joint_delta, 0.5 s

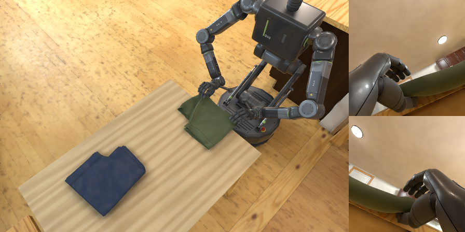R joints 39 34 -90 88 -91 -79 134, 508 -104 780, 96 20 -17, 17 1 99, 44, tips 15 17 124, 21 76 125, 4 76 125, -12 76 122, -28 78 109. L joints 56 31 -115 87 -76 -94 137, 510 105 780, 96 -21 -16, -17 0 -99, 44, tips 15 -16 124, 21 -76 125, 4 -76 125, -12 -76 122, -27 -79 109. Torso joints 231. Base. Camera 1231 405 1965, -37 -39 -85, -72 69 -1

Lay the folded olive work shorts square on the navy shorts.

R495488498475483485515486t500507500i500492500m500491500r500491500l500491500 L490492499478488490508484t500493500i500509500m500509500r500512500l500508500 B500500500
